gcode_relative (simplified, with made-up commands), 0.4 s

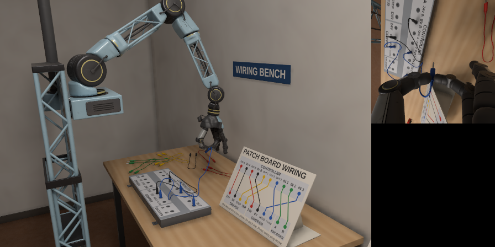R 591 -71 229, -21 0 -98, 96 21 -20, 4, tips 0 -16 159, 30 94 177, 0 11 160, -30 95 176. Base. Camera -148 -1488 765, 39 89 -24, 91 -41 -5

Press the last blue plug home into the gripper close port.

G91 G1 X-13.6 Y-3.5 Z3.1 A-12.4 B6.3 C23.1 S0.0
